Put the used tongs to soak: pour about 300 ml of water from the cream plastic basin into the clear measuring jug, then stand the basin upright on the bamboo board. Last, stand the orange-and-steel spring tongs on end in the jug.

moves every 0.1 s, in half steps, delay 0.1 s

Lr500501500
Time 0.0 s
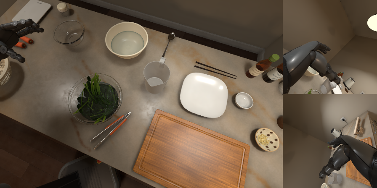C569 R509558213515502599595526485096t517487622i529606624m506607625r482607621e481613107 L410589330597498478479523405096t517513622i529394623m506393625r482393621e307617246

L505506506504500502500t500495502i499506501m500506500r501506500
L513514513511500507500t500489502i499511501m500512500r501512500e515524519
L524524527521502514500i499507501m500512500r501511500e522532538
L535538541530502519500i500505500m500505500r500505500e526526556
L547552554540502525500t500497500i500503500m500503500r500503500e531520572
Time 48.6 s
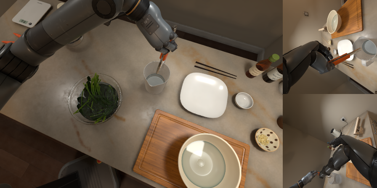C569 R509558213515502599595526485096t517487622i529606624m506607625r482607621e481613107 L519596334550574545450482585014t517468623i525438622m506438626r486457557e408590309

L511568507495500509500
L515570506493500511500
L516570508491500512500
L515566509491500512500
L512560509493500511500
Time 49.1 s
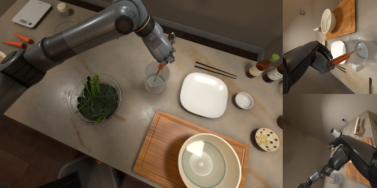C569 R509558213515502599595526485096t517487622i529606624m506607625r482607621e481613107 L522615336543581540452483586014t517468623i525438622m506438626r486457557e415594306

L508550507496500508500
L504540502498498504500
L501530502498498501500t499478492m500525485
L500524500
L500520500
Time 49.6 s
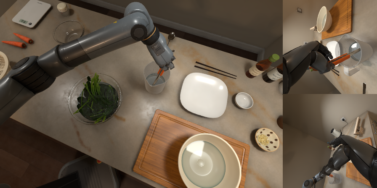C569 R509558213515502599595526485096t517487622i529606624m506607625r482607621e481612107 L523627337538585537452484586014t517469623i525438622m506438626r486457557e418596303

L500512500
hold
hold
Lt499488497m500513494
Lt500499500m500501500
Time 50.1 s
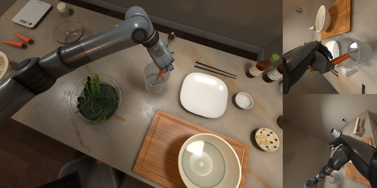C569 R509558213515502599595526485096t517487622i529606624m506607625r482607621e481613107 L523629337538585537452484586015t517469623i525438622m506438626r486457557e418597303

Lt500501500i500499500m500499500
Lt500501500i500498500m500498500
Lt500500499i500497500m500500499
Lt500500499i500496500m500501498
Lt500506499i501489501m500492497r500501504
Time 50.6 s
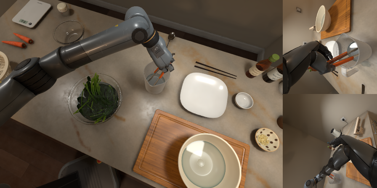C569 R509558213515502599595526485096t517487622i529606624m506607625r482607621e481613107 L523630337538585537452484586024t517475624i525435622m506432627r486457557e418597303

Lt500512499i501484502m500486497r500501505
Lt500512500m500486498r500501505
Lt500506500i501493501m500494500r500501505
Li500500501m500501501r500501504
Lr500501504
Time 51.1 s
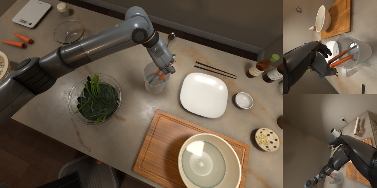C569 R509558213515502599595526485096t517487622i529606624m506607625r482607621e481613107 L523630337538585537452484586050t517486623i527419624m506419624r487459563e418597303

L499492498i500502500m500502500
L494480495
L490466490
L486452485
L482442483500502503500
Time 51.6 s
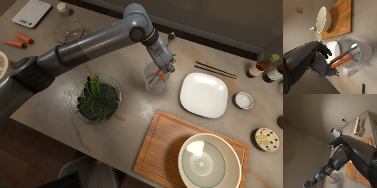C569 R509558213515502599595526485096t517487622i529606624m506607625r482607621e481613107 L522624336538584537452484586047t517486623i526422624m506422624r487459566e416596305

L481436482e483476511
L484432482e486470511
L482424481
L480416480
L478410482
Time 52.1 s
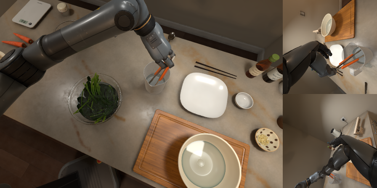C569 R509558213515502599595526485096t517487622i529606624m506607625r482607621e481613107 L517606331538585537453483586047t517486623i526422624m506421624r487459566e412588307

L480414480
L484424482
L487442487
L491460492
L495478496
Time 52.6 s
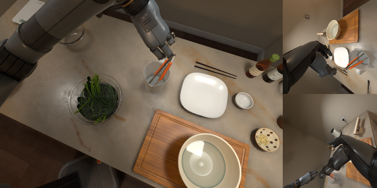C569 R509558213515502599595526485096t517487622i529606624m506607625r482607621e481613107 L512586326538585537452484586047t517486623i526422624m506422624r487459566e412582307

hold
L500498500
hold
hold
hold
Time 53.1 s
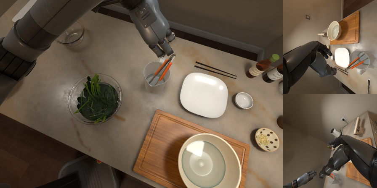C569 R509558213515502599595526485096t517487622i529606624m506607625r482607621e481613107 L512584326538585537452484586047t517486623i526422624m506422624r487459566e412581307

hold
hold
hold
hold
hold
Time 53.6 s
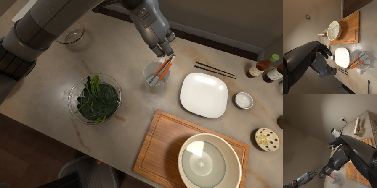C569 R509558213515502599595526485096t517487622i529606624m506607625r482607621e481613107 L512584326538585537452484586047t517486623i526422624m506422624r487459566e412581307

hold
hold
hold
hold
hold
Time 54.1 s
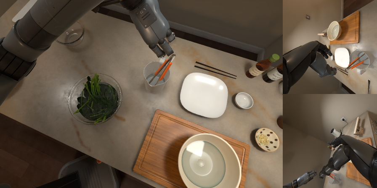C569 R509558213515502599595526485096t517487622i529606624m506607625r482607621e481613107 L512584326538585537452484586047t517486623i526422624m506422624r487459566e412581307

hold
hold
hold
hold
hold
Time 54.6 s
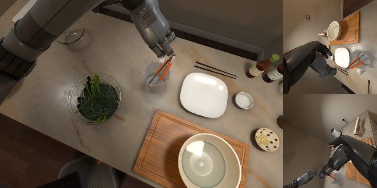C569 R509558213515502599595526485096t517487622i529606624m506607625r482607621e481613107 L512584326538585537452484586047t517486623i526422624m506421624r487459566e412581307

done
